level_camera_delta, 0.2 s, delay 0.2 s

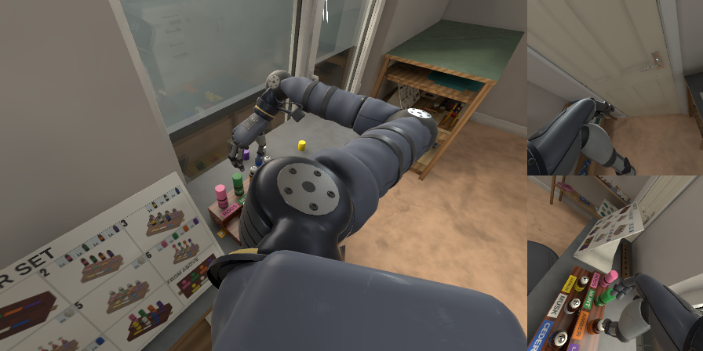R -39 452 494, 0 100 0, -84 0 -55, 45, tips 15 20 124, 24 80 127, 7 81 127, -10 40 66, -21 39 60. L -452 146 -305, 0 100 0, 97 0 -22, 96, tips 15 12 123, 21 -106 124, 4 -106 125, -13 -107 122, -28 -104 102. Base. Head -77 46. Camera 622, 0 72 69, 100 0 0

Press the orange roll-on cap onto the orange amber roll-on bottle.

R591497540500524499494t500500500i499494498m499493498r500500499l500500500 L501500500500500500500 B500500500 E500500
